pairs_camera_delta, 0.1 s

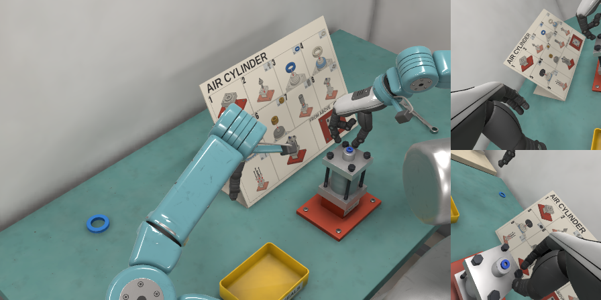R 257 -21 1293, 0 75 66, -92 -25 29, 10, tips 15 29 124, 15 65 126, 6 44 74. L 4 51 1117, 0 75 66, 27 64 -72, 63, tips 15 -8 125, 21 -86 126, 4 -86 126. Base. Camera 1005, 0 -75 -66

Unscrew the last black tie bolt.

R: position x=-1 y=+0 z=+0 rotation rx=-0.1 ry=+20.7 rz=+18.1 thumb thumb_x=+0 thumb_y=+0 thumb_z=+0 index index_x=+0 index_y=+0 index_z=+0 middle middle_x=+0 middle_y=+0 middle_z=+0 | L: position x=+0 y=+0 z=+0 grip=+1 thumb thumb_x=+0 thumb_y=+0 thumb_z=+0 index index_x=+0 index_y=+0 index_z=+0 middle middle_x=+0 middle_y=+1 middle_z=-1 | base forward=+0 left=+0 turn_left=+0.0
